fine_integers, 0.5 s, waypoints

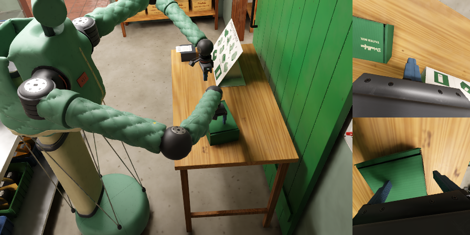R 724 109 101, 0 0 -100, -94 -33 0, 110. L 666 385 192, 0 0 -100, -32 95 0, 0. Base. Camera 749 -1006 1263, -14 70 -70, 99 13 -7
72424,10926,10051,-25561,18176,-4,10954,66605,38529,19187,-5041,31002,19,0,0,0,0

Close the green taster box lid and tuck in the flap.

72376,10939,9292,-25550,18369,-28,10958,66610,38502,19205,-5043,31000,18,0,-3,-1,3
